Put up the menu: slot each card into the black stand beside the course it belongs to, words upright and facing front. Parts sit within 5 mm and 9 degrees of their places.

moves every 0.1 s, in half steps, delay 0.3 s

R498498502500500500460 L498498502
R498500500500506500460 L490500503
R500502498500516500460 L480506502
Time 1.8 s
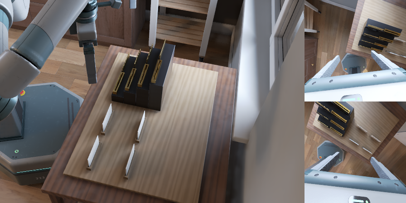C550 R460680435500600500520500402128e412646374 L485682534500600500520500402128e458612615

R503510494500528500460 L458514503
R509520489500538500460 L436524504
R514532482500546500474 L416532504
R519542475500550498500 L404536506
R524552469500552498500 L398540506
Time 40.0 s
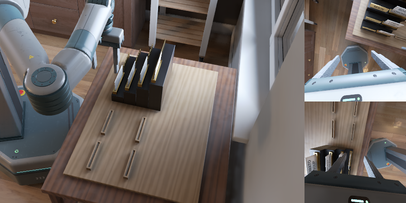C550 R466715468500600500403500523070e442655388 L449697535500600500520500402128e458612618

hold
hold
hold
hold
hold
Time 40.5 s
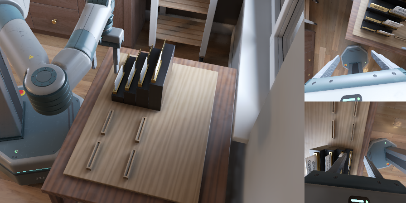C550 R466715468500600500403500523070e442655388 L449697535500600500520500402128e458612618

hold
hold
hold
hold
hold
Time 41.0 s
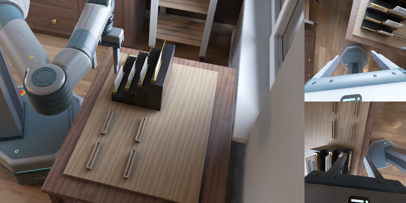C550 R466715468500600500403500523070e442655388 L449697535500600500520500402128e458612618

done
